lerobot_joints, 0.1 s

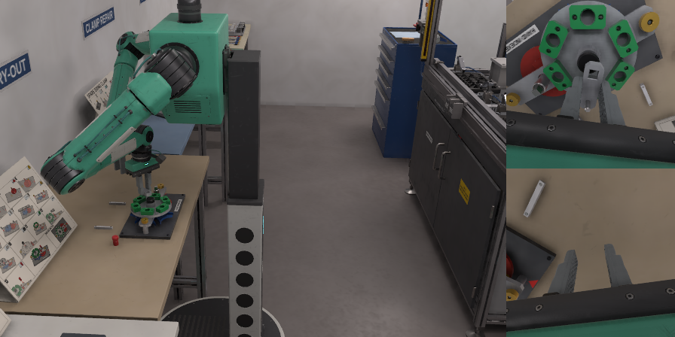R joints 75 39 -125 117 -126 59 -133, 385 -177 101, 0 0 -100, 72 -69 0, 35. L joints 50 23 -108 127 40 -89 -109, 235 36 126, 0 0 -100, 65 76 0, 21. Torso joints 905. Base. Camera -230 1693 1009, 4 -90 -43, -100 -5 1
{"right_j1.pos": 75.2, "right_j2.pos": 38.6, "right_j3.pos": -125.1, "right_j4.pos": 117.5, "right_j5.pos": -125.5, "right_j6.pos": 59.0, "right_j7.pos": -133.2, "right_grip.pos": 32, "left_j1.pos": 49.9, "left_j2.pos": 22.5, "left_j3.pos": -108.3, "left_j4.pos": 127.0, "left_j5.pos": 40.4, "left_j6.pos": -88.9, "left_j7.pos": -109.0, "left_grip.pos": 19, "t1.pos": 905.5, "forward.pos": 0.0, "left.pos": 0.0, "turn_left.pos": 0.0}

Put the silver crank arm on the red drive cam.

{"right_j1.pos": 75.2, "right_j2.pos": 38.6, "right_j3.pos": -125.1, "right_j4.pos": 117.5, "right_j5.pos": -125.5, "right_j6.pos": 58.9, "right_j7.pos": -133.2, "right_grip.pos": 32, "left_j1.pos": 51.7, "left_j2.pos": 18.5, "left_j3.pos": -109.9, "left_j4.pos": 125.6, "left_j5.pos": 42.2, "left_j6.pos": -88.7, "left_j7.pos": -115.1, "left_grip.pos": 0, "t1.pos": 905.5, "forward.pos": -0.1, "left.pos": -0.1, "turn_left.pos": 0.0}
